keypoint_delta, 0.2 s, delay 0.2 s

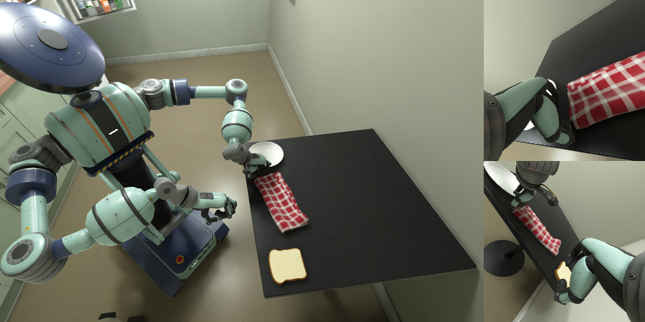R -93 675 352, 24 93 -29, 93 -14 34, 18, tips 17 24 107, 17 70 108, 6 44 75, -10 40 66. L 34 802 631, 0 100 0, -84 0 -54, 22, tips 16 -21 106, 16 -73 108, 6 -43 71, -10 -40 63. Camera 826, -4 75 66, 100 5 0

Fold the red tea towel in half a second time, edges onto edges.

R500500500496501498505499501t500500501i499501500m500500500r500500499 L501492501495500498503500502t500501500i500499500m500500503r500500503
